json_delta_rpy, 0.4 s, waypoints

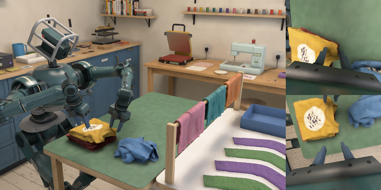R 433 -197 945, 0 31 -95, 100 -1 0, 47. L 461 6 853, -31 -1 -95, 95 5 -31, 40. Base. Camera 1351 -1102 1534, -51 79 -33, 84 54 0

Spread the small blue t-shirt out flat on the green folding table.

{"right": {"position": {"x": -0.1, "y": -0.1, "z": 0.3}}, "left": {"position": {"x": 65.9, "y": 44.8, "z": 79.2}, "rotation": {"roll": -3.7, "pitch": -19.5, "yaw": 5.0}}}
